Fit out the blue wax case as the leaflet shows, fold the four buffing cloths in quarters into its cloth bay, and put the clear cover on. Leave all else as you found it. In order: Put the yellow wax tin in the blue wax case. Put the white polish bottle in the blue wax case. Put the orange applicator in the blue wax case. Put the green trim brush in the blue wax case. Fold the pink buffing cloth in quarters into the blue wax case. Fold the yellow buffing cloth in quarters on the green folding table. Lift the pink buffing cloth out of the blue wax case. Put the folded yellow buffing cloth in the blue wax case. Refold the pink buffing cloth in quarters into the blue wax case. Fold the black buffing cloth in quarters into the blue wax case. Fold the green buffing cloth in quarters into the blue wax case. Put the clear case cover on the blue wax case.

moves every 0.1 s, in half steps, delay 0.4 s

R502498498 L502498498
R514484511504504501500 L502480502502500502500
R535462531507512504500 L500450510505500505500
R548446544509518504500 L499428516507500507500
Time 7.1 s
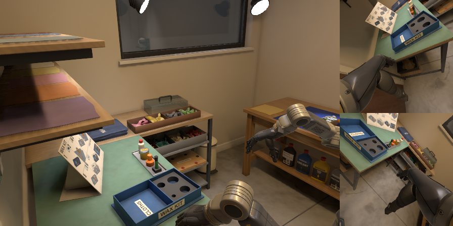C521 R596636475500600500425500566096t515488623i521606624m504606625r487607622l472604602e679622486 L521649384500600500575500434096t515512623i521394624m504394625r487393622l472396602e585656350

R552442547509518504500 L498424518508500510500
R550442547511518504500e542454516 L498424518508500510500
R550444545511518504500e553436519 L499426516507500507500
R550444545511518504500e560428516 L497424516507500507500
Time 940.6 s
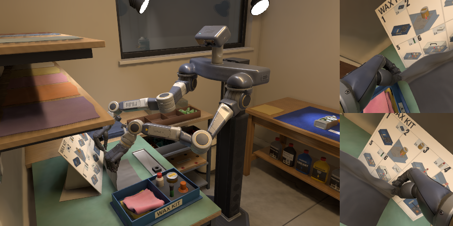C521 R402662544508599488417501445000t516539626i524552626m509552628r490543556l478541551e493599552 L431661491496600507587500549000t516459625i524447626m507453626r490457556l478459551e533625488

R518520510497500504500 L520520510497500505500
R518522512497500505500 L522520512
R520522514497500505500 L520520512497500504500
R520522514497500504500 L520520514497500505500
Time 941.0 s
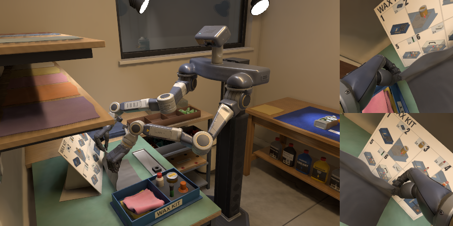C521 R404664545507599487417498445000t516539626i524552626m509552628r490543556l478541551e495601552 L433663492494600507587502549000t516459625i524447626m507453626r490457556l478459551e536628488

R520520512497500504500 L522522514
R520520512497500505500 L522522512497500504500
R520520514497500505500e513512498 L522522512497500505500
R522522514497500504500 L522522512497500505500
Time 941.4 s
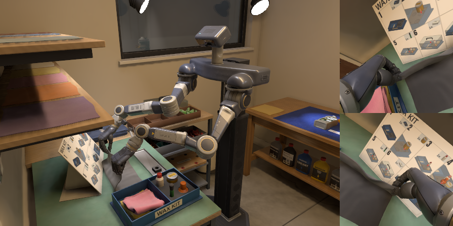C521 R408669547503599485417494445000t516539626i524552626m509552628r490543556l478541551e499604551 L437668495491599505587506549000t516459625i524447626m507453626r490457556l478459551e541633488

R522522512497500504500 L522522514497500505500
R520520512497500505500 L522520512497500504500
R520520514497500505500 L520518512497500504500
R522520514497500505500 L520518512497500505500
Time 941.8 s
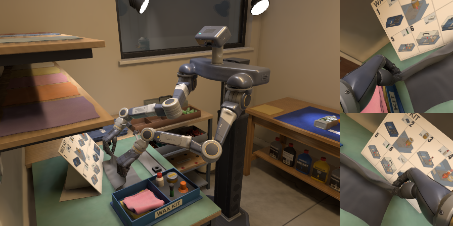C521 R412674550499599483417490445000t516539626i524551626m509552628r490543556l478541551e502607551 L442674497487599502587510549000t516459625i524447626m507453626r490457556l478459551e546639489

R522520514497500504500 L522520514497500505500
R522518512497500504500 L524522515497500504500e525516507
R522520514497500504500 L524522513497500504500
R520520512497500504500 L524520515497500504500
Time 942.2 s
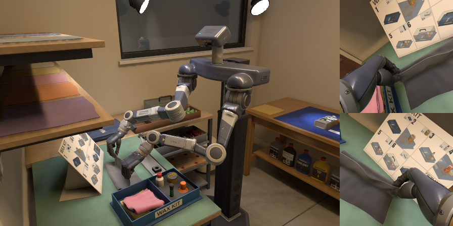C521 R416678552496598481417486446000t516539626i524551626m509552628r490543556l478541551e506612551 L445678500484599500586514549000t516459625i524447626m507453626r490457556l478459551e552644491

R520520514497500504500e512514502 L522520514497500504500
R520518514e510512502 L520520514
R520518512500500502500e509512504 L520520510500500502500
R515514509 L516514509m499508495
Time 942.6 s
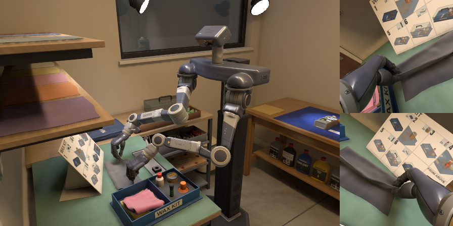C521 R420683555493598479418483446000t516539626i523551626m509552628r490543556l478541551e510616552 L450682502481598498586518548000t516459625i524447626m507453626r490457556l478459551e558648493

R511510506 L511510506
L507506505
hold
hold
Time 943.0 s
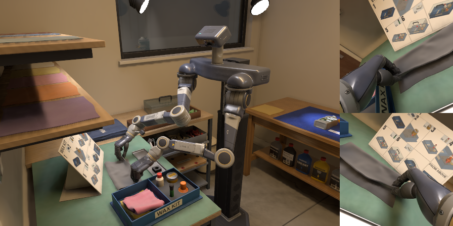C521 R424686557491597478418481446000t516539626i524551626m509552628r490543556l478541551e512619552 L454686505479598498586519548000t516459625i524447626m507453626r490457556l478459551e562651496

hold
R502498502
hold
hold
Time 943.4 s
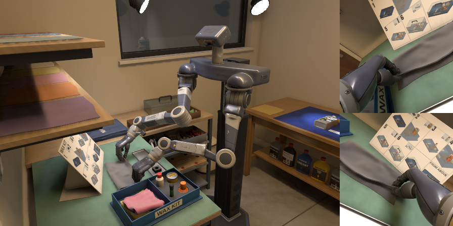C521 R424687557491597479418481446000t516539626i523551626m509552628r490543556l478541551e513619552 L454687505479598498586519548000t517459625i524448626m508452626r490457556l478459551e563652496

hold
Rt500515495i499495498m497491495r500500501l500500501 Lt499487495i498506498m498504497r499500501l500500501
Rt500501497i500506499m498504497r500499504 Lt499501498i500496499m499493499r499501502l501502503
Rt499488498i500514500m499512497r500498508l501498505 Lt498513499i500488500m499482500r500502505l501502505
Rt500485499i500518501m499514498r500499505l501498508 Lt498517499i500485499m500480500r500502508l501502507
Rt500485500i500514500m499514500 Lt498518500i500485499m499481500
Rt500493500i500506499m499507500r500500502 Lt500508500i500493499m499492499r500500504
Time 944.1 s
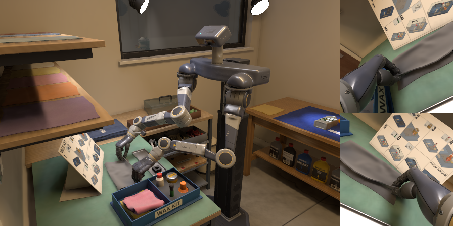C521 R424687557492597479418481446000t515539626i524552626m507553627r490542557l478541551e513619552 L454687505479598498586519548000t517459625i524446627m507451625r490458557l478459552e563652496

Ri500501499m500503500 Lt500502500i500498500m500498500r500500502l500500502
Rr500500502 Lm500501500
Rr500500502
hold
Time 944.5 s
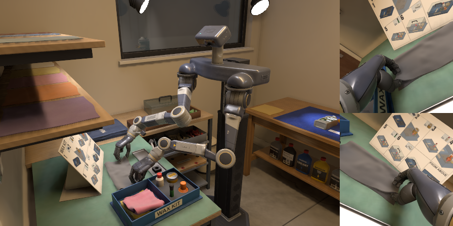C521 R424687557492597479418481446029t515525624i524569626m506568625r490541562l479539559e513619552 L454687505479598498586519548030t515476624i524431625m506430625r490460564l479461558e563652496

Rr500499501
Rr500499501
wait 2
R505498505 L505498503
R510498510 L511496506
R513494517 L515494509
R514488521 L514492511
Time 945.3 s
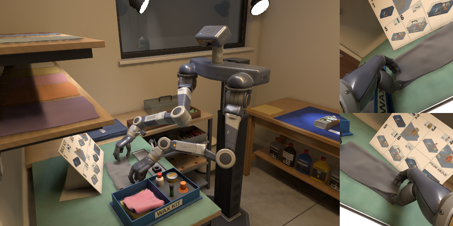C521 R424687557492597479418481446030t515524624i524569625m506569625r490540566l479539559e513619552 L454687505479598498586519548031t515476624i524431625m506430625r490460566l479461560e563652496

R510482520 L515490509
R505478517 L511484508
R499476514 L507482507
R498478512 L505480507
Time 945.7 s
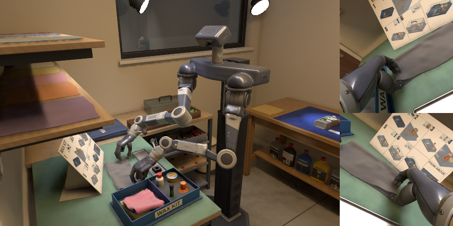C521 R427686560491597479418481446030t515524624i524569625m506569625r490540566l479539559e514620552 L457686507479598498586519548031t515476624i524431625m506430625r490460566l479461560e565653497

R495478513e484490499 L501480506
R493478515e480490500 L498480508
R491478516e480492500 L495478507
R489478516 L495478507
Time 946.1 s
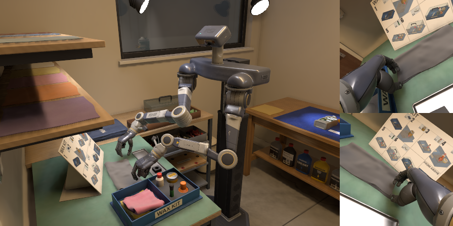C521 R427681563491597479418481446030t515524624i524569625m506569625r490540566l479539559e513619552 L458683508479598498586519548031t515476624i524431625m506430625r490460566l479461560e566653498

R491478516 L494480509
R491478516 L492480509
R491478515 L492480509e482486490
R491478515 L495482507e484488491
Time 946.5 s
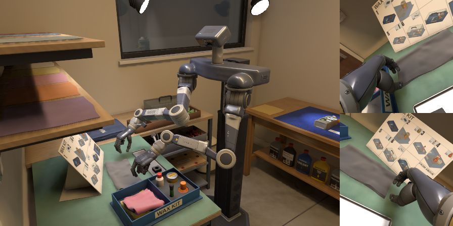C521 R424676567492597479418481446030t515524624i524569625m506569625r490540566l479539559e509617552 L457678509479598498586519548031t515476624i524431625m506430625r490460566l479461560e563652496

R494484511 L497486504e489492494
R497490505 L499492504
R499494504 L499494504
hold
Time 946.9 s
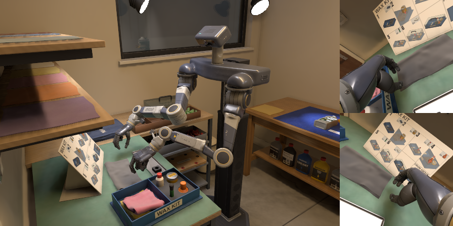C521 R422672570491597479418481446030t515524624i524569625m506569625r490540566l479539559e506616552 L455674511479598498586519548031t515476624i524431625m506430625r490460566l479461560e559650495

hold
hold
R506490513500506500500t500497500i500503500m500503500 L500498502498504500500t500509500i500491500m500491500
R510478531502512502500 L497496505498508500500t500517500i500483500m500483500
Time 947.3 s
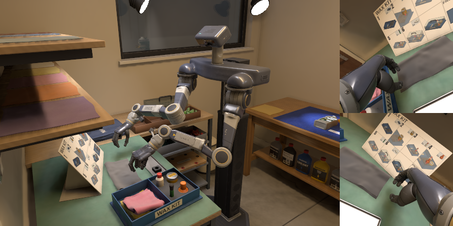C521 R422671570491597479418481446030t515524624i524569625m506569625r490540566l479539559e505615552 L455673511479598498586519548031t515476624i524431625m506430625r490460566l479461560e558649495

R515464548504518503500 L495494507500512500500t500516500i500484500m500484500
R517456558506524501500e506478491 L495494507498514500500
R518452563506526501500e504476491 L495494507498516500500t500504500
R518452565508526502500e502476492 L492494511498518498500
R518454565508526502500e499478494 L490492508498520498500
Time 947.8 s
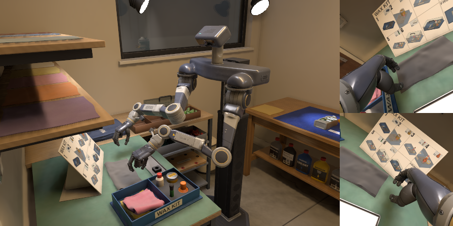C521 R423668575489597480415481451035t515522624i524572625m506572625r490540566l479539559e506614552 L454673512480598498587519544053t515487624i524419626m506418625r490460566l479461560e558649494

R516454562505526503500e497478495 L492492511498520500500
R518454563505526503500 L492492509498518500500
R520454565506526501500 L492492511498518498500
R521458567506526501500 L492492511498518498500
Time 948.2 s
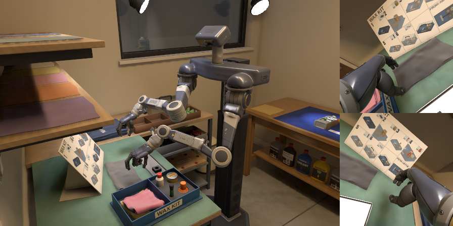C521 R426658589485598487407482467036t515521624i524572625m506572625r490540566l479539559e507609550 L452672514481598499593519533066t515494624i524413626m506413625r490460566l479461560e557646491

R523462568506526501500 L490492510498520498500
R528468567504526499500e479478504 L490492510498520498500
R531472569500524498500 L492492511500520500500
R535478570500524498500 L492492511500520500500
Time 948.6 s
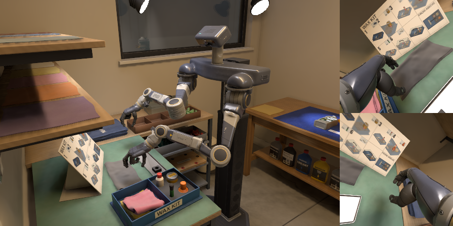C521 R430648603481598495403481486036t515521624i524572625m506572625r490540566l479539559e505605549 L450671515482598500597518519066t515494624i524413626m506413625r490460566l479461560e555643489

R537482572501524496500 L492492509498518498500
R537484571499522496500e447488520 L490492508498518498500
R537484569499522496500e444484524 L490494510498520500500
R537484569498522498500e443486530 L490494510498520500500e484478489
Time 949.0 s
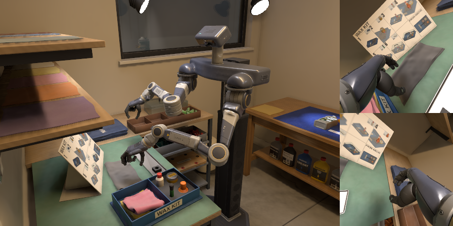C521 R436641618481598500402481504036t515521624i524572625m506572625r490540566l479539559e499602551 L448669518483599502599517504066t515494624i524413626m506413625r490460566l479461560e552640486

R539484571498524498500e440490537 L492494511498518498500e484476489
R539484573499524496500e437492543 L492494509498518498500
R539484573501524496500e438486547 L492496509498518498500
R539484571500522498500 L490496508498520500500
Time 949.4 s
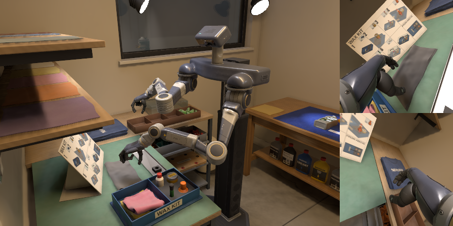C521 R444638633484599503404484521036t515521624i524572625m506572625r490540566l479539559e486599556 L445668520485599503598515489066t515494624i524413626m506413625r490460566l479461560e549636484

R539484569498522498500 L490496508498520500500
R539484569499522496500 L490496508498518498500
R539484571499524496500 L490498508498518498500
R541484569501524496500e458484569 L490500508498520500500
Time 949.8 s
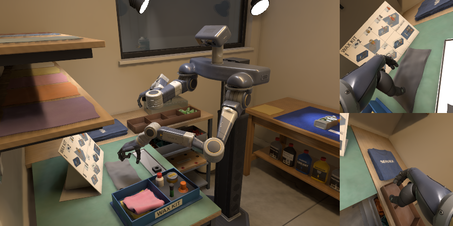C521 R453634650487599505409486540036t515521624i524572625m506572625r490540566l479539559e471596568 L443667522487599503595513473066t515494624i524413626m506413625r490460566l479461560e545632483

R546486568500524498500e461484574 L490498508500520500500
R548490565498522498500e464484579 L491498506500518498500
R551492563498520498500e468490581 L493498507498518498500
R555494560498520498500e475490585 L492498509498518500500
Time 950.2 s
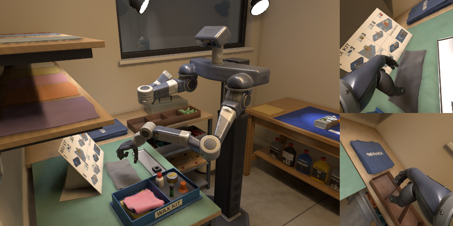C521 R460631664491599506416489554036t515521624i524572625m506572625r490540566l479539559e459593584 L440667523489599504591511461066t515494624i524413626m506413625r490460566l479461560e541629483

R558496556498520498500e481486584 L491498506498518500500
R560498557498520498500 L491498506498520498500
R561498555498520498500 L491500506498520498500
R561498555498520498500 L491498506498518498500
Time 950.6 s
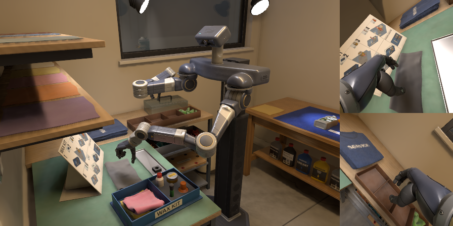C521 R471629678493600506426491567036t515521624i524572625m506572625r490540566l479539559e452590603 L438667525491600504585510448066t515494624i524413626m506413625r490460566l479461560e537626485

R561498555498518500500 L493498507498518498500
R561498555498518500500e508490581 L491498506498520500500
R563498555498520498500e514488574 L491498506498520500500
R563500555496520497500 L491498506498518500500
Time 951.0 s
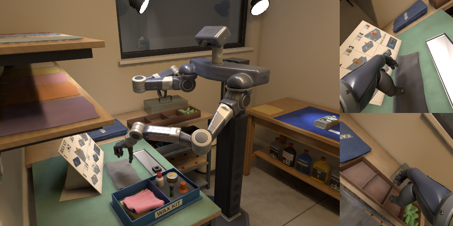C521 R483629690496600505437494577036t515521624i524572625m506572625r490540566l479539559e450588623 L435667526493600504577508436066t515494624i524413626m506413625r490460566l479461560e532623488

R563498555496520497500 L493498507498518498500
R561498555498520498500 L493500507498518498500
R559498554498520498500 L491498506498518500500
R561498555498520498500e528498556 L493500507498516498500
